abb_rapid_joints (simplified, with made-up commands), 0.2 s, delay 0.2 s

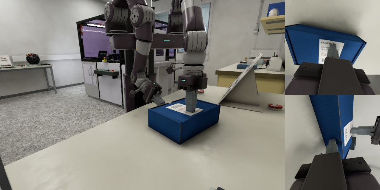R joints -23 58 80 58 4 -76 -89, 403 -58 49, 82 28 -50, 47 17 87, 0. L joints -24 74 16 51 -1 39 44, 529 -19 88, 1 1 -100, 33 -94 0, 0. Torso joints 843. Base. Camera 942 -332 283, -91 30 -28, 31 95 -2
T_ROB_R: MoveAbsJ [-23.0,57.5,80.2,58.4,3.7,-76.3,-89.1], v10, fine, tool0;
T_ROB_R: g_MoveTo 0.0;
T_ROB_L: MoveAbsJ [-24.2,73.8,15.5,51.2,-1.0,39.1,44.2], v10, fine, tool0;
T_ROB_L: g_MoveTo 0.0;
Set_torso [843.5];
Set_base [0.0,0.0,0.0];

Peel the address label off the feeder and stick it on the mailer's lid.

T_ROB_R: MoveAbsJ [-23.0,57.5,80.0,58.2,3.7,-76.0,-89.1], v10, fine, tool0;
T_ROB_R: g_MoveTo 0.3;
T_ROB_L: MoveAbsJ [-26.1,69.8,18.9,56.2,-0.4,35.4,45.4], v100, fine, tool0;
